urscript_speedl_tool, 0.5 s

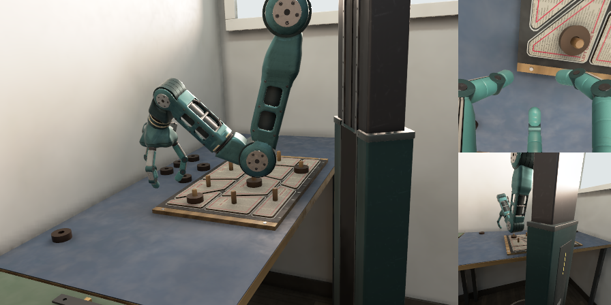R -204 363 1087, -1 100 0, 68 1 -74, 63, tips 0 -39 152, 34 20 152, -34 20 152. Base. Camera 1287, -2 27 96, 100 6 0

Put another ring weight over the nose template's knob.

speedl(in_tool([-0.221, -0.067, 0.020, -0.02, 0.01, 0.00]), a=5)
rq_move(147)
set_thumb([0.000, 0.000, 0.000])
set_index([0.000, 0.000, 0.000])
set_middle([0.000, 0.000, 0.000])
set_base([0.000, 0.000, 0.000])
